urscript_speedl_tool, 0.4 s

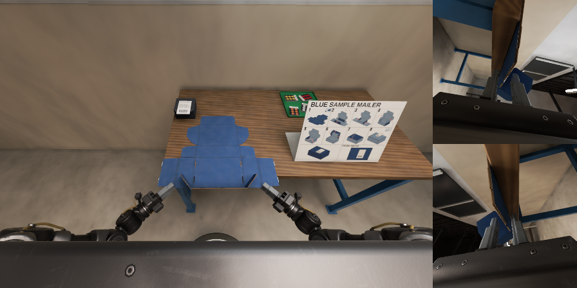R 222 709 269, -71 -1 70, 0 100 1, 24. L -205 710 269, 71 0 71, 0 -100 0, 24. Base. Head 0 54. Camera 712, 0 81 59, 100 0 0

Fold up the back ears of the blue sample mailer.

speedl(in_tool([0.001, 0.001, 0.045, 0.00, 0.00, 0.00]), a=5) # right
rq_move(200) # right
speedl(in_tool([0.001, 0.002, 0.043, 0.00, 0.00, 0.00]), a=5) # left
rq_move(200) # left
set_base([0.000, 0.000, 0.000])
set_head([0.00, 0.00])
